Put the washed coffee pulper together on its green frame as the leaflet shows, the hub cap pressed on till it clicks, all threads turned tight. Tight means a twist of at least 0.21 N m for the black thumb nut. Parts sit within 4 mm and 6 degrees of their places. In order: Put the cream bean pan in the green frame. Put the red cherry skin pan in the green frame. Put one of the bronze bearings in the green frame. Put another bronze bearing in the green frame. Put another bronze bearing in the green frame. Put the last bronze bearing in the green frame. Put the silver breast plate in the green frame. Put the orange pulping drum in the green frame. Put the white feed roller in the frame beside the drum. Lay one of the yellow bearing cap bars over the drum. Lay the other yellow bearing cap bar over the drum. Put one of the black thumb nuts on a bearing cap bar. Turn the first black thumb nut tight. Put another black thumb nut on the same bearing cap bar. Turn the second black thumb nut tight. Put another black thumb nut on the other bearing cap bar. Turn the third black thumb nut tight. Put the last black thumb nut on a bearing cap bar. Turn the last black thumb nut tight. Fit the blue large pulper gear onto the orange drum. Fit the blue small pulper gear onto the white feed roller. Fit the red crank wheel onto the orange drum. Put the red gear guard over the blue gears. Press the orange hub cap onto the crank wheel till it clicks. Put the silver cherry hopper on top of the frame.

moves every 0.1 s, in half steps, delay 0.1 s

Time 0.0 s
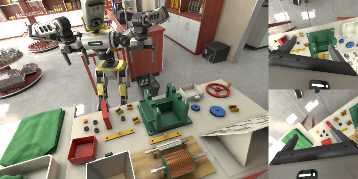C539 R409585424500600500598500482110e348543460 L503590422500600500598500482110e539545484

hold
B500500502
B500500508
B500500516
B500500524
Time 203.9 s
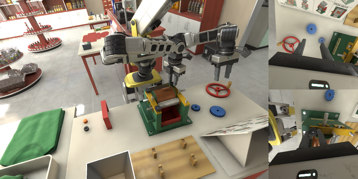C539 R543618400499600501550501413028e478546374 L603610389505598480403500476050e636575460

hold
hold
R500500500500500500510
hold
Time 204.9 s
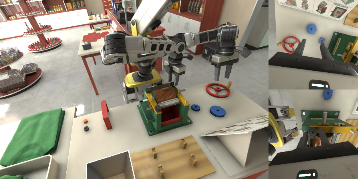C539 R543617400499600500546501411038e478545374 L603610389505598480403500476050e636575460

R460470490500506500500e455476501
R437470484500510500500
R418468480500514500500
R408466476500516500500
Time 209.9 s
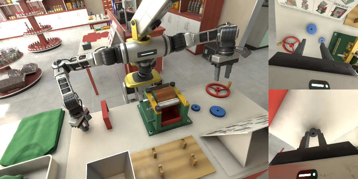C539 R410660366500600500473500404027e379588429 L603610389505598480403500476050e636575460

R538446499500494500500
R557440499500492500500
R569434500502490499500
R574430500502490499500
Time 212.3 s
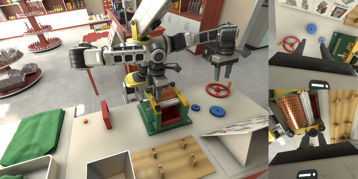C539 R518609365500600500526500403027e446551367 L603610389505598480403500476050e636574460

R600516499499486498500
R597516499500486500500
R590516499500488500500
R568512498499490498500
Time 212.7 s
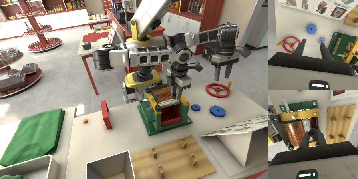C539 R541612366499600501536501407027e469555367 L603610389505598480403500476050e636574460

R546508497499492498500
R521504496
R506502498
hold
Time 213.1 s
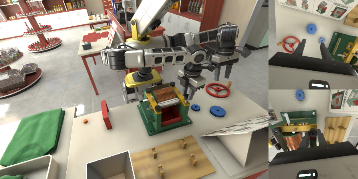C539 R552614365500600500541501409027e480558369 L603610389505598480403500476050e636574460

hold
R497502499
R497506499
R498510501
R500512500
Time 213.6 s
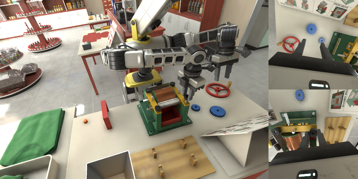C539 R551615365500600500541500409027e479558369 L603610389505598480403500476050e636574460

R500512500499500498500
R500512500
R500510500
R500510500
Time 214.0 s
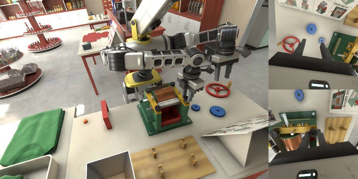C539 R551617365501600500541500409027e479559368 L603610389505598480403500476050e636575460

R500510500500516500500e502494503
R500506500500554500500
R499504498501584502500
R499504498501594502500
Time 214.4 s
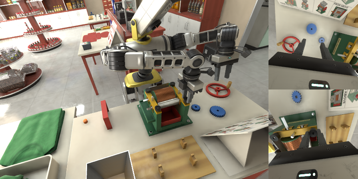C539 R552618366501600500516500401027e479557369 L603610389505598480403500476050e636575460

R499504498500582500500
R499504498500546500500
hold
hold
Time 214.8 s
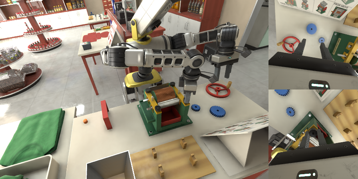C539 R552618366501600500470500405027e480555370 L603610389505598480403500476050e636575460

R486504507500500500510
R473506513500500500503
R469506508
R490498492
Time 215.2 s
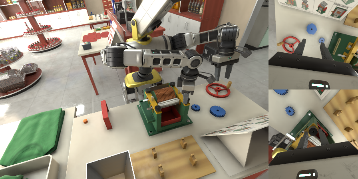C539 R548619367501600500470500405030e476555369 L603610389505598480403500476050e636575460

R518498484
R537500480
R543500482498502501500
R534500490
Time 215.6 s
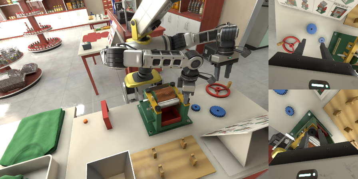C539 R553619365500600501470501405031e482557370 L603610390505598480403500476050e636575460

R509500503
R485500517
R464498519
R458498516
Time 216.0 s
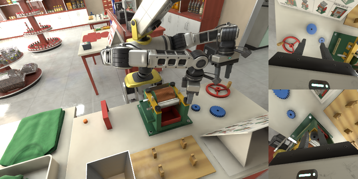C539 R554619365500600500469500405031e482556370 L603610389505598480403500476050e636575460

R470498505
R488500493
R515500483
R537500480
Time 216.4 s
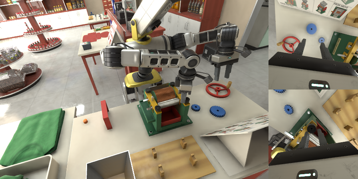C539 R548619366500600500469500405030e476555369 L603610389505598480403500476050e636575460

R545500480
R536500489
R509500503
R485500517
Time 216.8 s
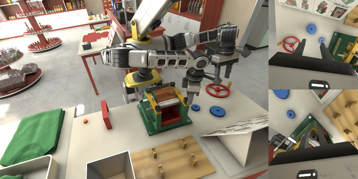C539 R555619364500600500469500405030e484557371 L603610389505598480403500476050e636575460

R464498519
R456500517
R468500506
R490500492
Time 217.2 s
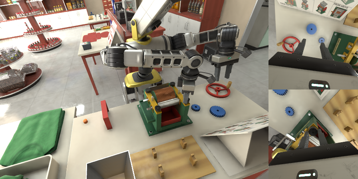C539 R549619367500600500469500405030e477555369 L603610389505598480403500476050e636575460

R517500482
R537500480
R543500482
R534500490
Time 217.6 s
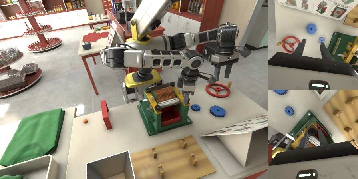C539 R551619365500600501470501405032e480557370 L603610390505598480403500476050e636575460

R509500503
R485500517
R464500519e464480492
R456500517
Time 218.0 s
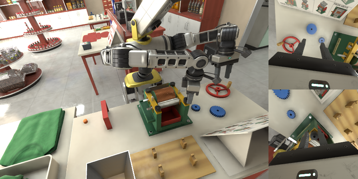C539 R554619365500600500469500405031e482557370 L603610389505598480403500476050e636575460

R468500506
R489498490
R517500482
R537502480
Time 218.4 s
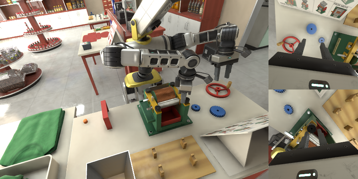C539 R548619366500600500469500405031e477555369 L603610389505598480403500476050e636575460

R543500482
R534500490
R509500503
R485500517
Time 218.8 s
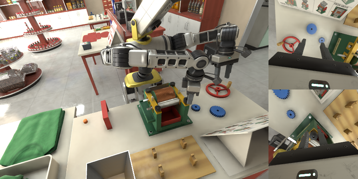C539 R555619364500600500469500405030e484557371 L603610389505598480403500476050e636575460

R466500517
R457500514
R468500506
R487498492
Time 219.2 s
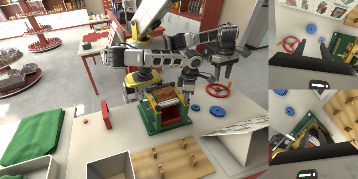C539 R549619367500600500469500405030e477555369 L603610389505598480403500476050e636575460

R517500482
R537500480
R543500482
R536500489
